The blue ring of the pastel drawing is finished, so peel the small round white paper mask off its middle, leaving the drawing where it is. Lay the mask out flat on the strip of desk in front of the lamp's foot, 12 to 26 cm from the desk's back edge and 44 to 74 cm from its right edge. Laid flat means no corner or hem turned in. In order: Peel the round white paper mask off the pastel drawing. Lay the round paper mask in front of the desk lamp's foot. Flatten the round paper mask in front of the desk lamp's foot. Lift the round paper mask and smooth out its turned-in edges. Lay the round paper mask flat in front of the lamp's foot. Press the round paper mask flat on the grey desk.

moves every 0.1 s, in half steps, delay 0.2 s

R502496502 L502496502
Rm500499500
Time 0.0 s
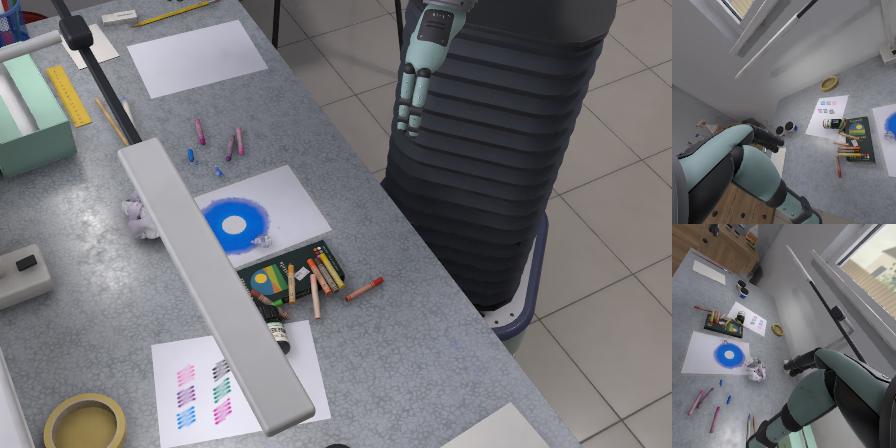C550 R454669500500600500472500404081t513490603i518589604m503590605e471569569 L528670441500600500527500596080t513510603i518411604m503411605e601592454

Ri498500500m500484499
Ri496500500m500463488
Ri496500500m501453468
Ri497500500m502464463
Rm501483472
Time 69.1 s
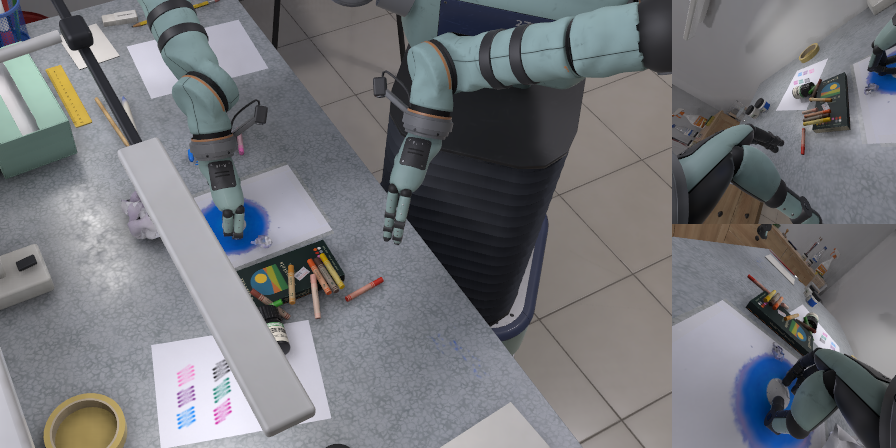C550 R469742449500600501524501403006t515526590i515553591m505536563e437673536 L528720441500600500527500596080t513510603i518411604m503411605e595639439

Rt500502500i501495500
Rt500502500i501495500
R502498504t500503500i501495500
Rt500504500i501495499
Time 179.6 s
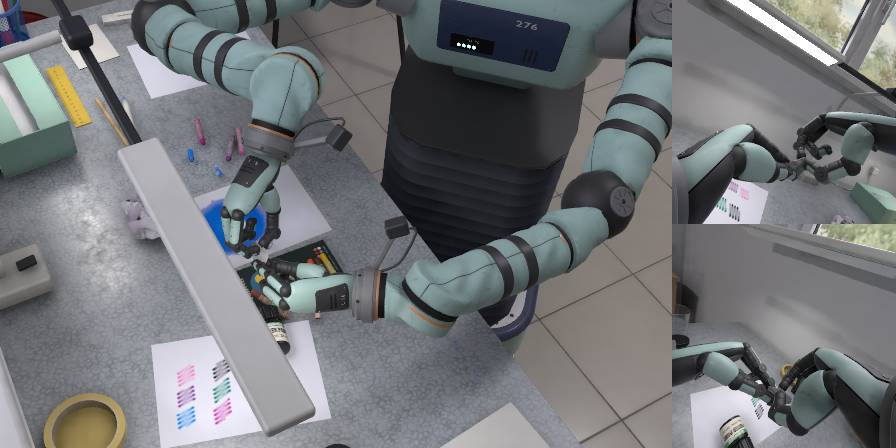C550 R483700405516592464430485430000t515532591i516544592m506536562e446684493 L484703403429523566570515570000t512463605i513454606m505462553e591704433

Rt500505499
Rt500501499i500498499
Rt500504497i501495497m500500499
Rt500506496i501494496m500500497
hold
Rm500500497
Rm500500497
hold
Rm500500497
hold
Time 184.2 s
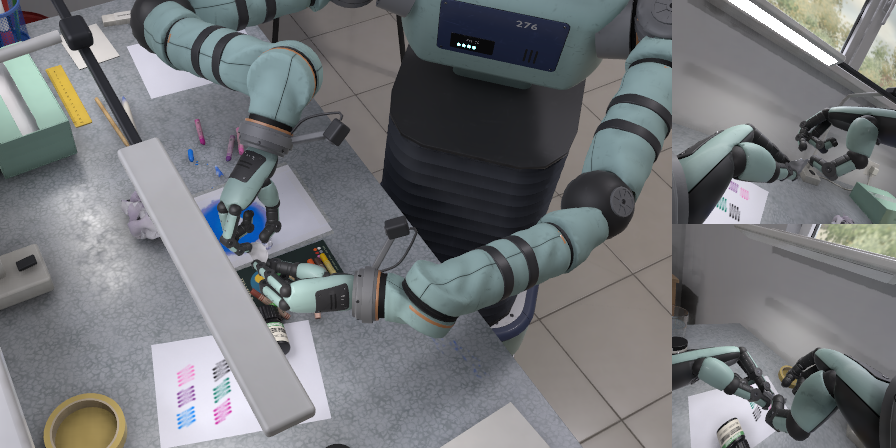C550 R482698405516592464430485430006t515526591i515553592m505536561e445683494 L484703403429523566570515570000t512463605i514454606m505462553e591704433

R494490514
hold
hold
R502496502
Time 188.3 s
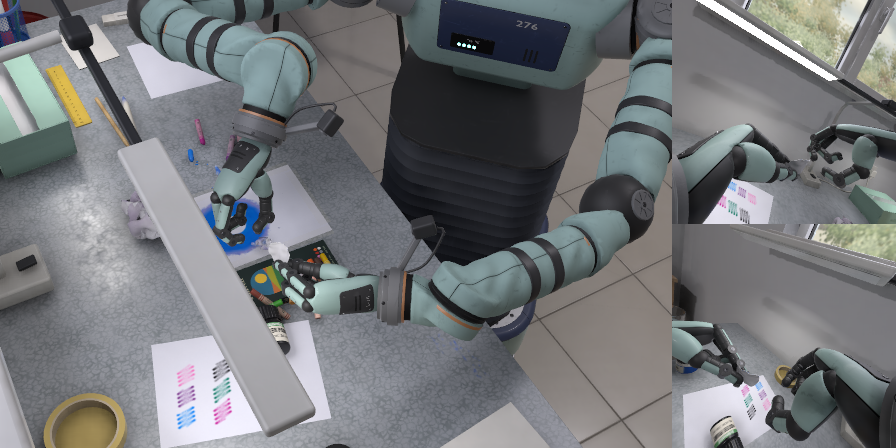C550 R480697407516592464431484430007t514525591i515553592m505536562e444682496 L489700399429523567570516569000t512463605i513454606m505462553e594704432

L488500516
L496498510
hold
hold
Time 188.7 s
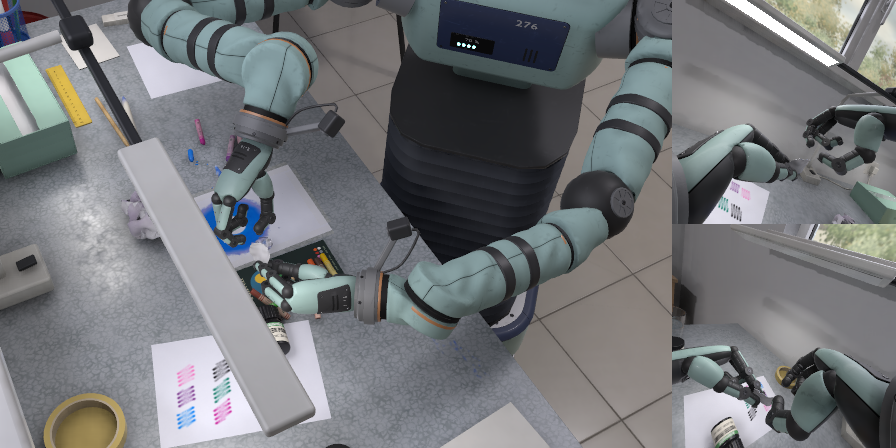C550 R480697407516592464431484430007t514525591i515553592m505536562e444682495 L484703403429524566570516570000t512463605i513454606m505462553e591704433

hold
R510502504492506506500
R516506506484510514500
R516510504480512518500
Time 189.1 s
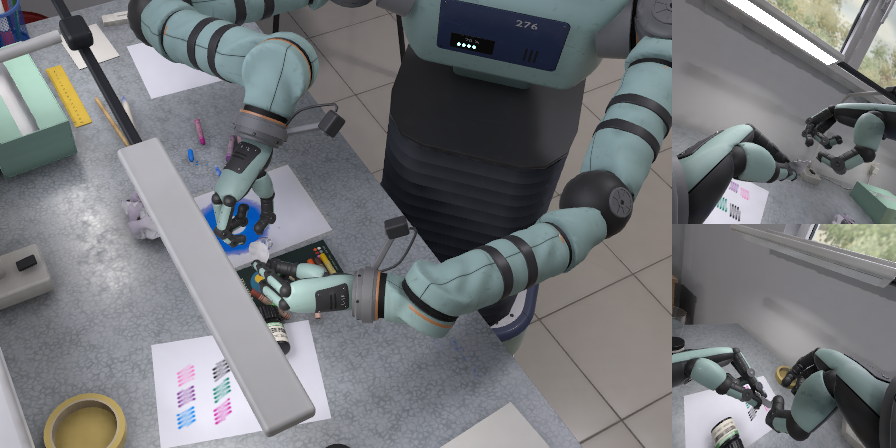C550 R480697407515592463430483430007t514525591i515553592m505536562e445682495 L484703403429524566570516570000t511463605i514454606m505462553e591704433

R516512502478512518500
R512510500484508514500
R506508496490504510500
R504504496494502506500
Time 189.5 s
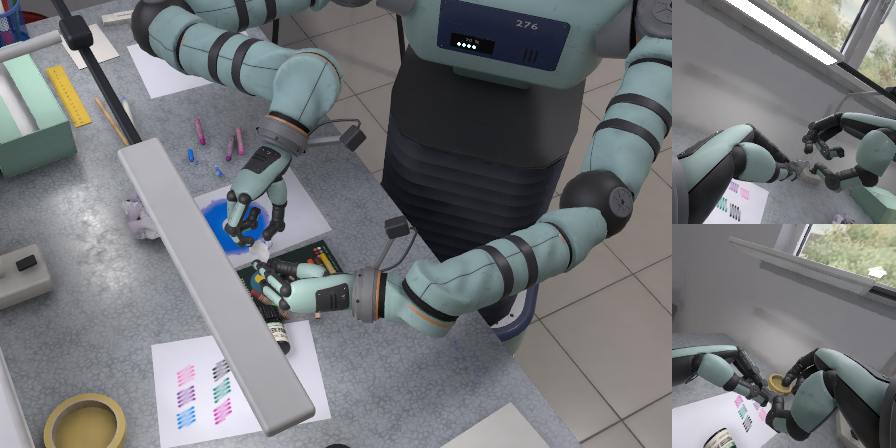C550 R483699407500586449428464441007t514525591i515553592m505536562e446687493 L484703403429524566570516570000t511463605i514454606m505462553e591704433

R502502500
hold
hold
hold
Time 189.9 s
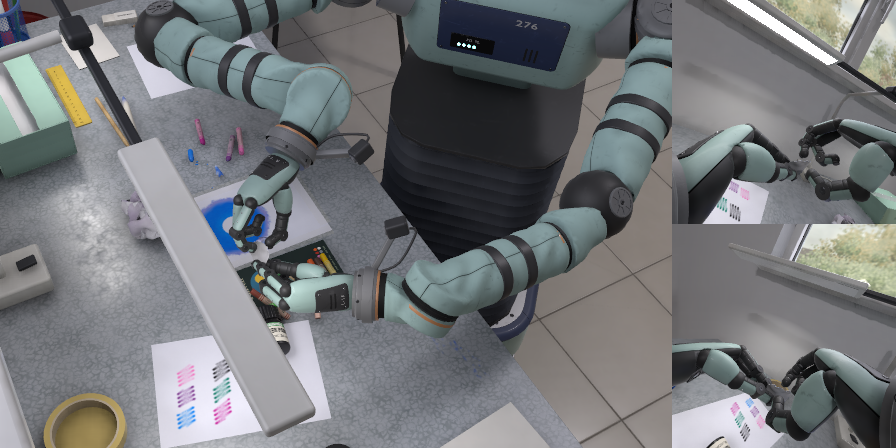C550 R483701406496584446428460443007t514525591i515553592m505536562e446688492 L484703403429524566570516570000t511463605i514454606m505462553e591704433

R502498500t500506500i500495500
R502498498
Ri500495500
Ri501495500
Rt500502500i501495500
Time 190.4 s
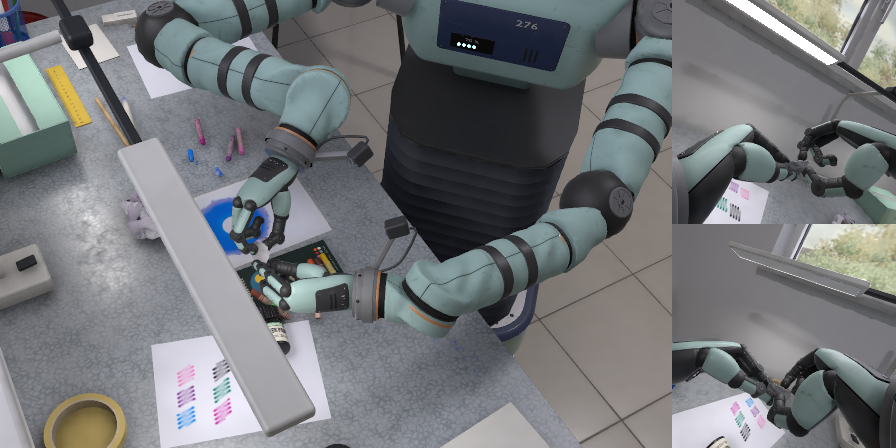C550 R483701405496584446428460443000t514530591i515549592m505536562e447688492 L484703403429524566570516570000t511463605i514454606m505462553e591704433

Rt500502500i501495500
Rt500503499i500496499
Rt500504499i500497499
Rt500505499i500495498
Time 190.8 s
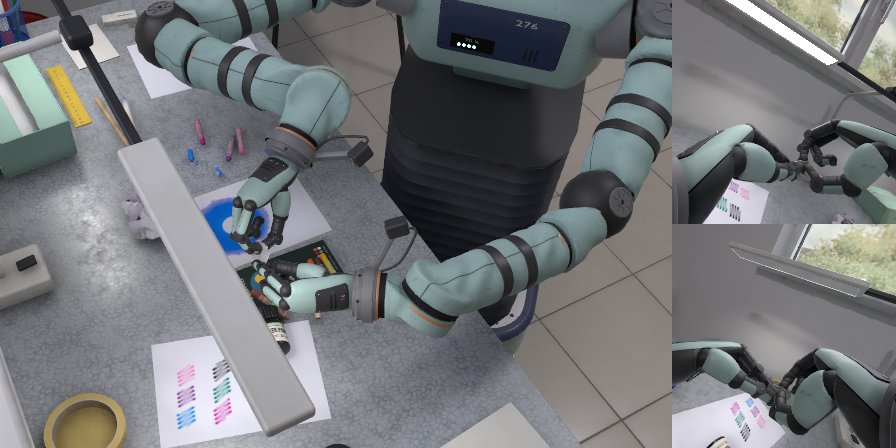C550 R483701405497584446428460443000t514533591i516544592m505536562e447688492 L484703403429524566570516570000t511463605i514454606m505462553e591704433

Ri501495498
Rt501503498i501496498
Rt502511493i503489493m500500498
Rt503517488i504483487m500500497
Rt503519486i504482485
Rm500500497
hold
Rm500500497
hold
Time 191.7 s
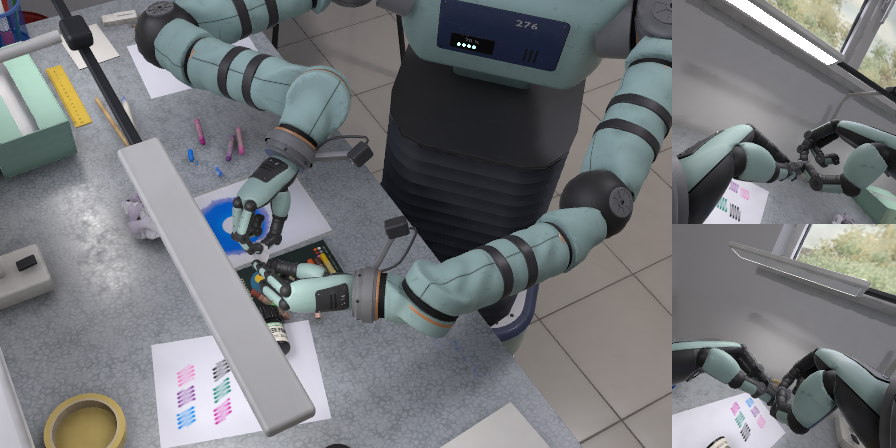C550 R483701405497584446428460443000t514534591i516544592m505536557e447688492 L484703403429524566570516570000t511463605i514454606m505462553e591704433

Rm500500497
hold
Rm500500498
Rm500501498
Ri504483486 Lt505469484i507532482
Lt503488494i503515493m500500502
Ri504483487m500501499 Lt502512500i500493499m500501505
Lt501518500i498483500m500501506
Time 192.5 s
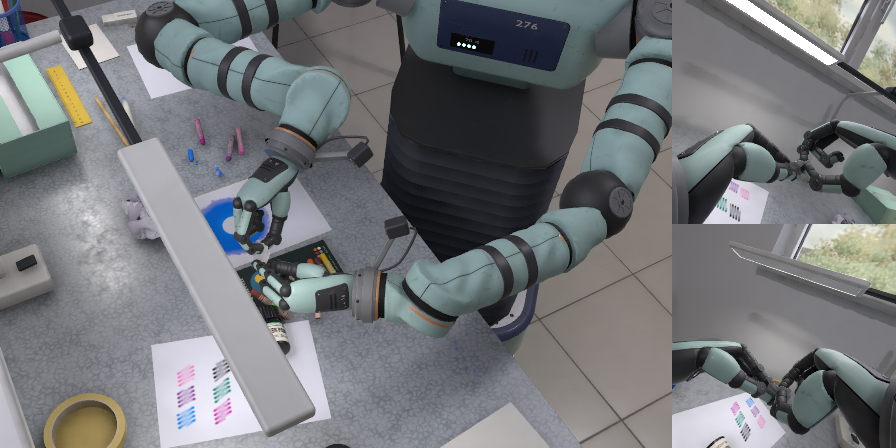C550 R483701405497584446428460443000t514534591i516543591m505537553e447688492 L484703403429524566570516570000t512463605i514454606m505462553e591704433

Lt500521499i496483499m500500505
Lt500514499i498489499m500500505
Lt500505499i500497499m500501503
Lm500501502
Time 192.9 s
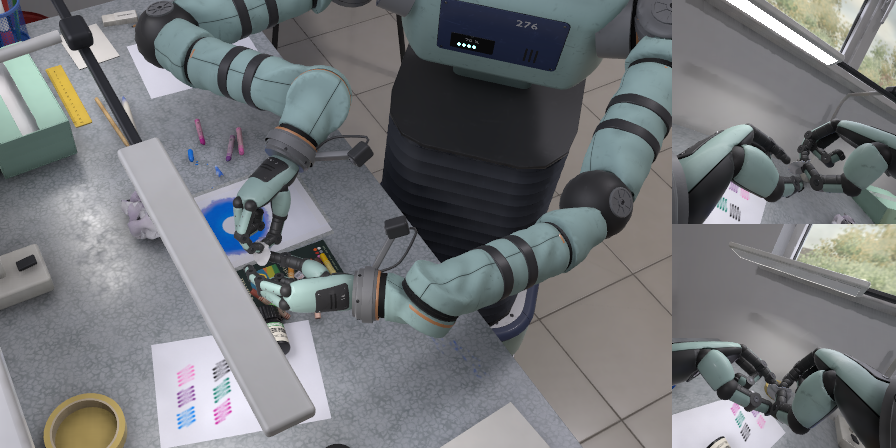C550 R483701405497584446428460443000t514534591i516543591m505538552e447688492 L484703403429524566570516570018t513482604i512439605m505463560e591704433

Li500501500m500500501
hold
L506494502
L510494498
L514492494
L520490488
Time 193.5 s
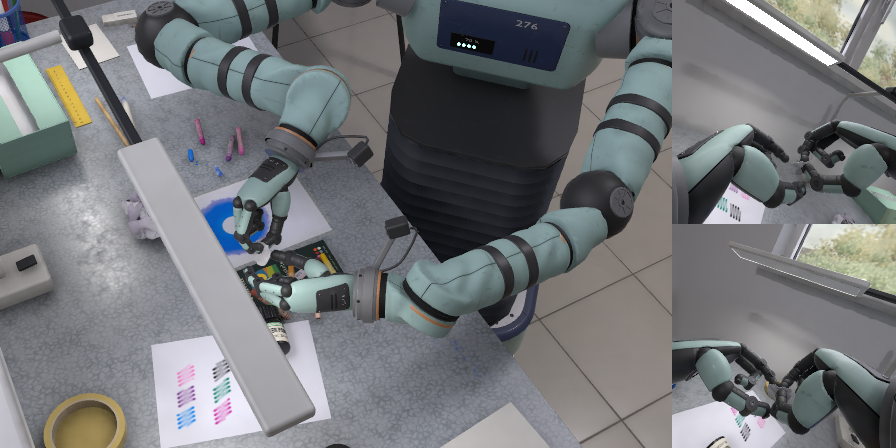C550 R483701405497584446428460443000t514534591i516543591m505538552e447688492 L485703402429524566570516570018t513482604i513439605m505463562e591704433

L524488484
L528488478
L530488479
L528486482
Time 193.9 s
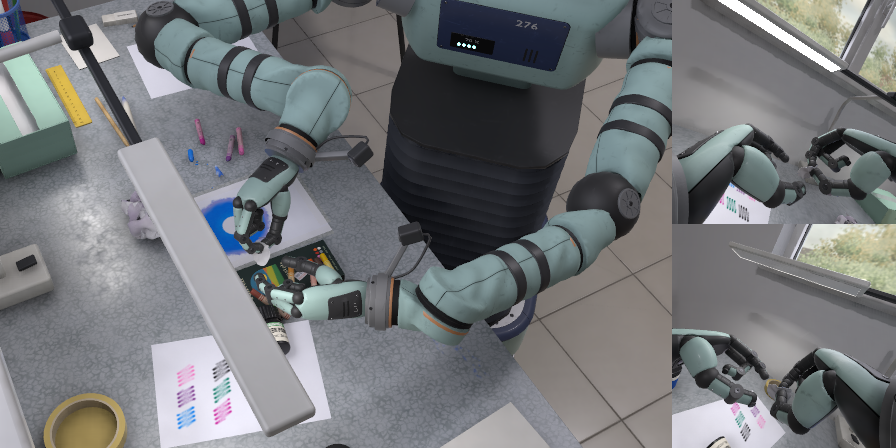C550 R483701405497584446428460443000t514534591i516543591m505538552e447688492 L489702398429524566570516570018t513482604i513439605m505463562e593703432

L524488486
L518492490
L510494496
hold
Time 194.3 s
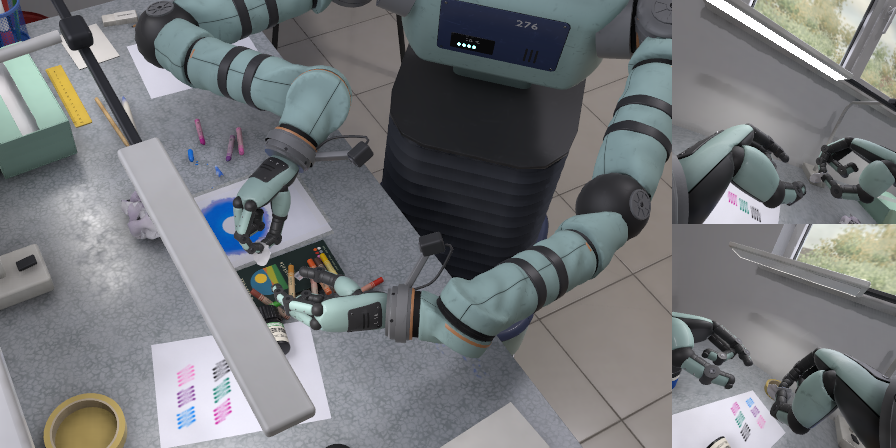C550 R483701405497584446428460443000t514534591i516543591m505538552e447688492 L494700394429524566570516570018t513482604i513439605m505463562e595702430

hold
L504496504
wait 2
R490510506510494500500 L522488500t500507501i500493501e520498490
R476524510520486498500 L542480499t500513501i500488501e542502485
R472528512524482498500 L552478497t500517500i500483500
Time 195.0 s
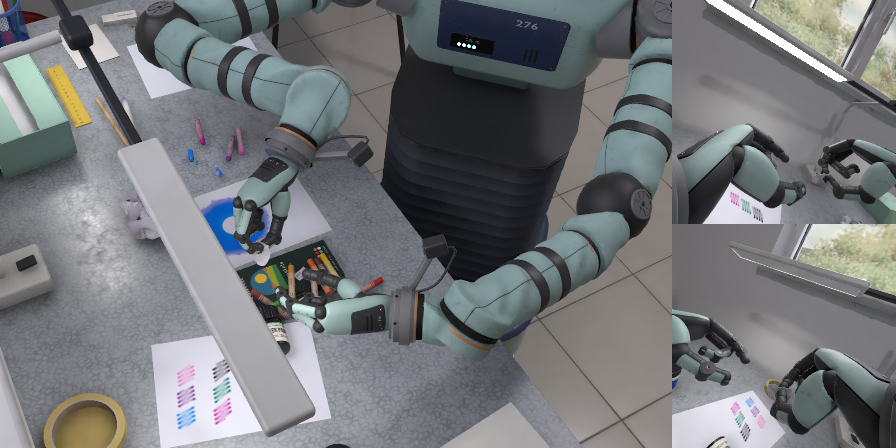C550 R482703406498586449429462440000t514534591i516543591m505538552e446688493 L496699393429524566570516570020t513483604i513438605m505463562e598702429

R472528514526482498500 L556476497t500518500i500482500
R470530513528482498500 L556476497t500518498i500483498
R470530511526482498500 L556476495
R470532511526482498500 L556476495
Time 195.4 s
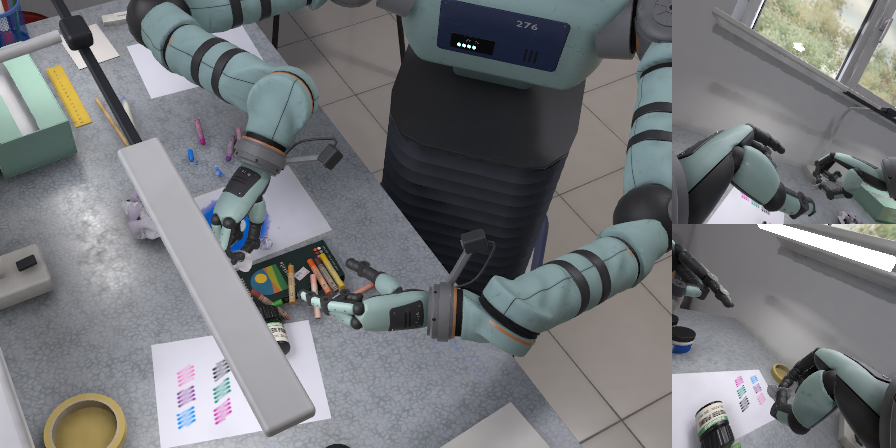C550 R475711409505594467438477425000t514534591i516543591m505538552e442685501 L507695392429524566570516570052t513504605i513416605m505463562e610703426

R470532511526482498500t504519487 L556476495
R470530511526482498500 L554476495
R470528511526482498500 L552478497
R468528511526482498500 L542482499
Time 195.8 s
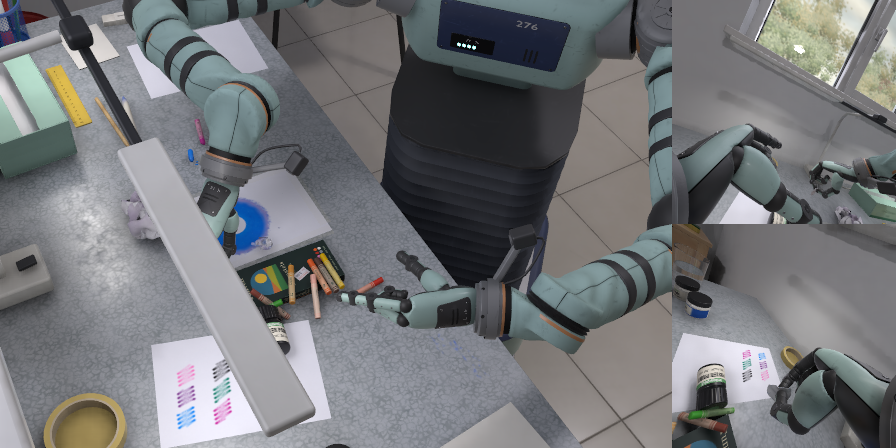C550 R468719412510599487450494414000t514534591i516543591m505538552e441685504 L519690390429524566570516570061t513511603i513411604m505463562e620703425

R466526513526480498500 L530484499
R462522513528480498500 L518490500
R458518513528482498500
R456516513526482498500
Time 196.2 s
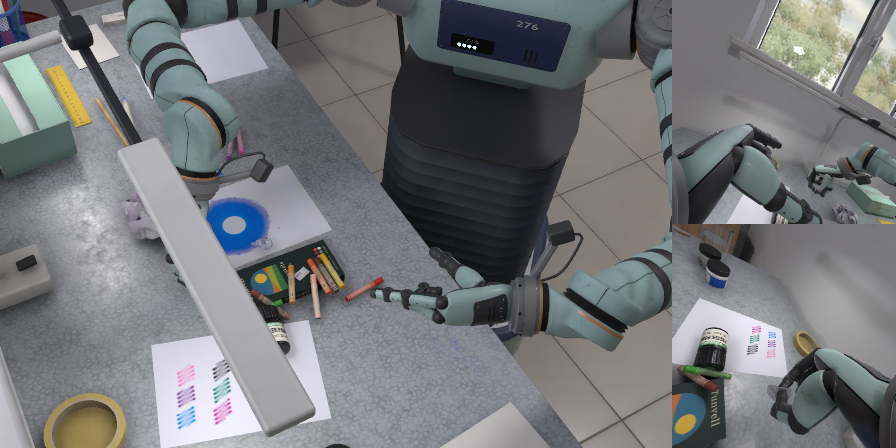C550 R460725415512599510463513408000t514534591i516543591m505538552e441685504 L526688389429524566570516570061t513511603i513411604m505463562e626703424

R456512515526482498500
R458510515526482500500
R458512515526482500500
R456514513526482498500
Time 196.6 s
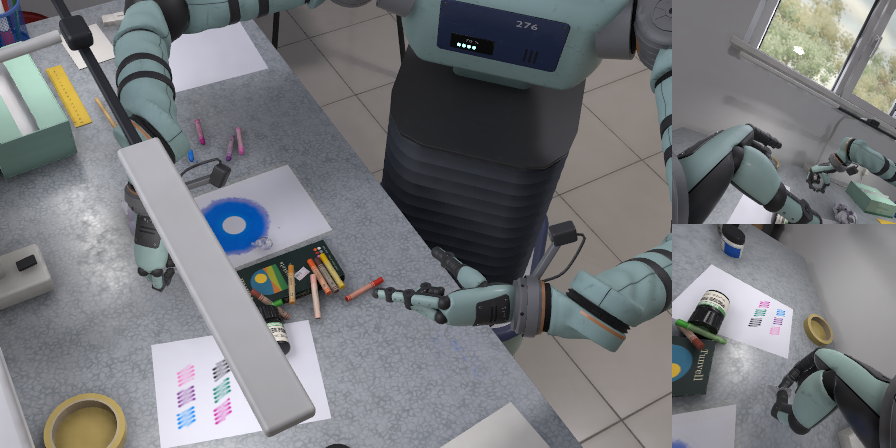C550 R449729419510594531477533408000t513534591i516543591m505538552e442685500 L526688389429524566570516570061t513511603i513411604m505463562e625703424

R458514513526482500500
R468516509520486500500
R476514504514490500500i504483486
R486514498
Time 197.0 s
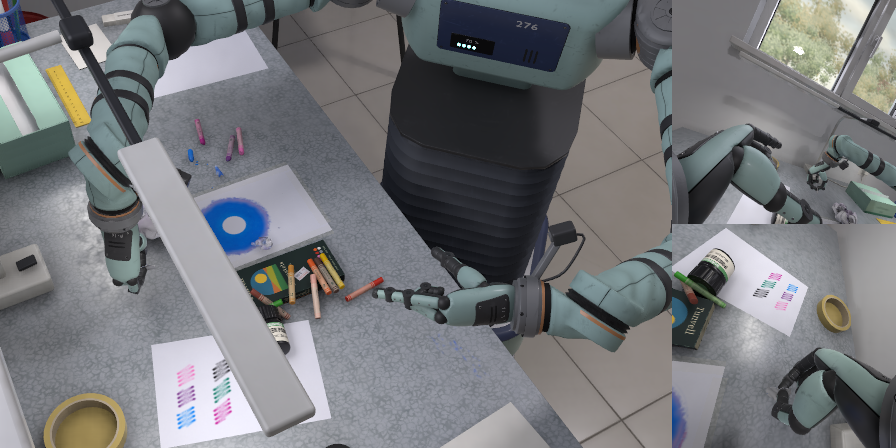C550 R440733422507587549489550414000t513534590i516543592m505538552e446687494 L526688389429524566570516570061t513511603i513411604m505463562e625703424

R496514492
R500512490500500502500
R502508492
R502506492
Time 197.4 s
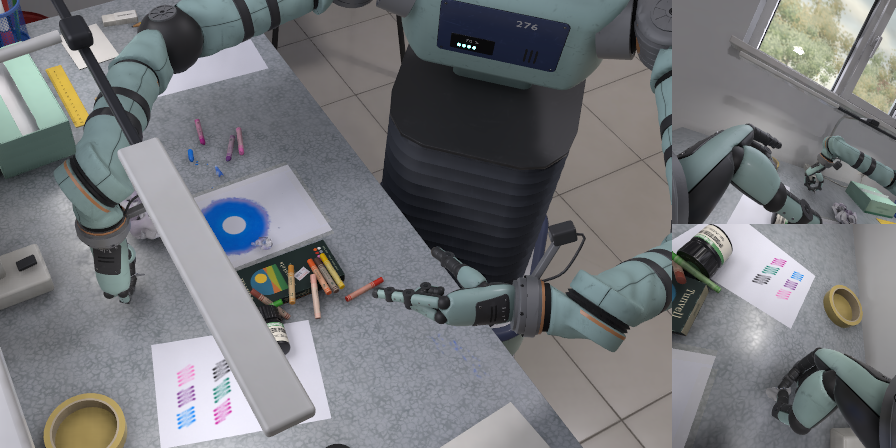C550 R438737420506585552491553416000t513534590i516543592m505538552e448689490 L526688389429524566570516570061t513511603i513411604m505463562e625703424

R502504492
R502500496
hold
hold
